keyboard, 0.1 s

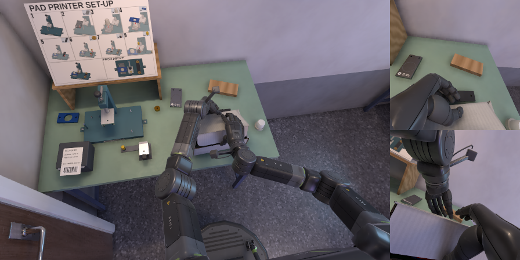R 166 889 462, -17 87 47, 5 -47 88, 96, tips 16 -13 123, 21 106 124, 4 107 125, -12 108 121, -28 105 102. L 148 908 570, 70 72 2, 35 -32 -88, 16, tips 16 -32 124, 21 -62 125, 4 -63 125, -13 -64 121, -27 -65 109. Base. Camera 1004, 5 89 46, 100 -5 0

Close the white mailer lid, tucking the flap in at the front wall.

R> x9 thumb -1 1 0
